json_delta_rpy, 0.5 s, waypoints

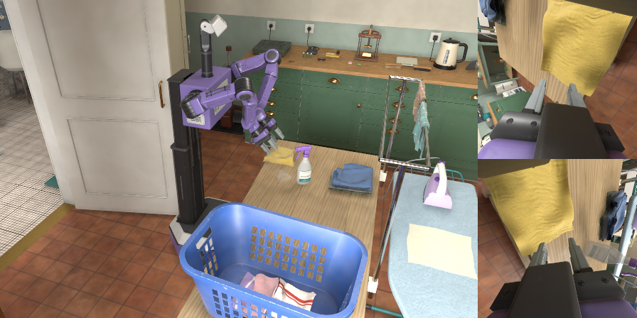R 437 -8 871, 67 0 -74, 74 1 67, 44. L 437 137 869, 67 1 -75, -75 0 -67, 44. Base. Camera 936 -1914 2032, -29 80 -53, 94 34 -1

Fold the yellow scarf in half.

{"right": {"position": {"x": -75.8, "y": 5.6, "z": -44.6}, "rotation": {"roll": 0.5, "pitch": -27.7, "yaw": -0.4}}, "left": {"position": {"x": -73.5, "y": -0.8, "z": -43.2}, "rotation": {"roll": -0.3, "pitch": -27.9, "yaw": -0.2}}}
